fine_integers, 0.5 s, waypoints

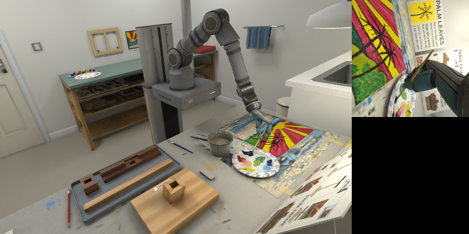R 511 54 62, 12 -45 -89, 96 27 -1, 0, tips 13 35 105, 17 45 105, 3 46 106. Base. Camera 895 -626 551, -74 50 -45, 59 80 -10
51102,5367,6157,16537,21769,-4131,0,1327,3498,10468,1723,4452,10462,334,4606,10576,0,0,0

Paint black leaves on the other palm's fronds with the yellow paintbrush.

51057,5418,5842,16522,21762,-4129,0,1184,4038,10281,1704,4217,10379,402,4152,10320,7,-17,-6
